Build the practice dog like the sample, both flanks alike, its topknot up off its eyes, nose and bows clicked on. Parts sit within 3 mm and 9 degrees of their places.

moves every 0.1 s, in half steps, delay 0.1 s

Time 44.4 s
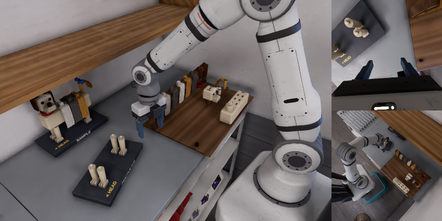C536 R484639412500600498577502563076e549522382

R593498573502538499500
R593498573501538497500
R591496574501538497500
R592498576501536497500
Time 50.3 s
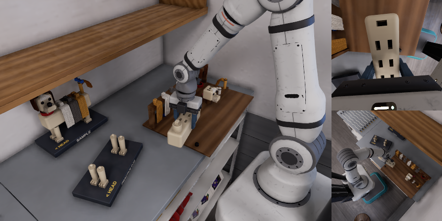C536 R510648428500600499590499457058e559520388

R403478432501492502500
R403480432501492502500
R403480432499492503500
R401478433498492501500
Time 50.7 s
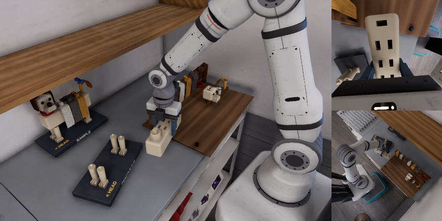C536 R491644413500600500593500462058e552521383

R401478433498494501500
R404478433500494500500
R410480436501492502500
R428482447
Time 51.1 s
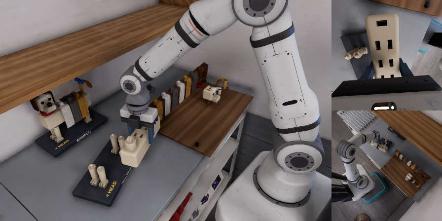C536 R472640399500600500594500467058e543524379

R448488463498496501500
R473492481498498501500
hold
hold
